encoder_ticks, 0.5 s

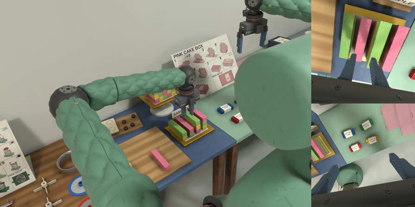R joints 105 62 -93 96 -83 99 -146, 790 -463 1143, 1 1 -100, 0 -100 -1, 110. L joints 94 15 -104 93 93 -76 88, 764 -118 906, 1 0 -100, 19 -98 0, 30. Torso joints 655. Camera -81 269 1642, 79 -22 -58, -35 -93 -12
3239,2754,990,3137,1108,3169,387,110,3121,2223,860,3103,3104,1182,3044,30,655

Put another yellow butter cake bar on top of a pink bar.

3238,2755,990,3135,1108,3167,385,110,3130,2371,828,3261,3064,1203,3057,34,656
